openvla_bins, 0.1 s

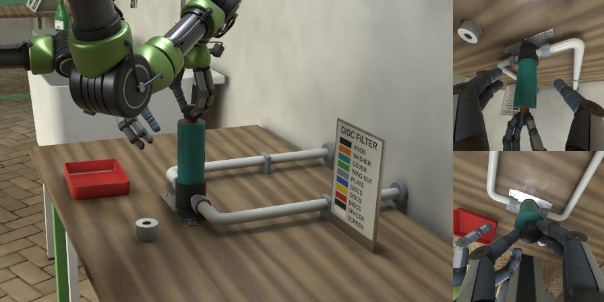R -75 -92 1425, -2 95 32, 73 23 -64, 23, tips 0 -19 144, 12 20 146, -12 20 146. L -167 -40 1454, 59 79 17, 14 -31 94, 84, tips 0 51 145, 12 -50 147, -12 -50 147. Base. Camera 594, 3 -95 -32

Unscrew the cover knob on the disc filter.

128 128 128 128 128 128 16 128 122 131 128 134 131 128 134 131 128 128 128 128 128 128 171 128 128 128 128 128 128 128 128 128 128 128 128
